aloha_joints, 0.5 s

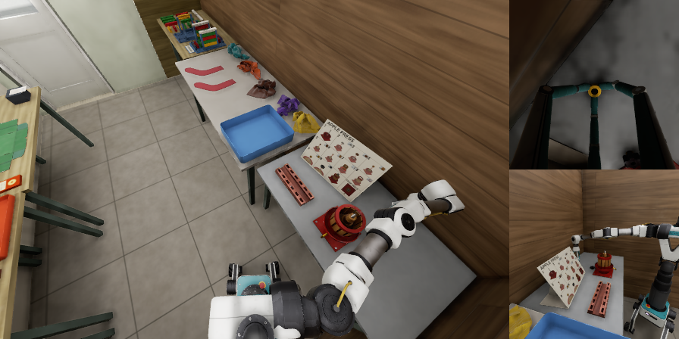R joints 90 48 115 34 73 75 -31, 434 -840 14, 0 0 -100, -65 76 0, 20, tips 0 -15 198, 15 9 199, -15 9 199. Torso joints 292. Base. Camera 118 -15 1047, 52 -1 -85, -3 -100 -1
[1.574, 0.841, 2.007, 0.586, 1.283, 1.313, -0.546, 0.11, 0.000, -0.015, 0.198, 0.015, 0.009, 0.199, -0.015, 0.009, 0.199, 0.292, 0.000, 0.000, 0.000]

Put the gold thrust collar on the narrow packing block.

[1.712, 0.786, 1.926, 0.719, 1.241, 1.337, -0.603, 0.03, 0.000, -0.001, 0.193, -0.005, -0.003, 0.191, 0.005, -0.003, 0.191, 0.292, 0.000, 0.000, 0.000]
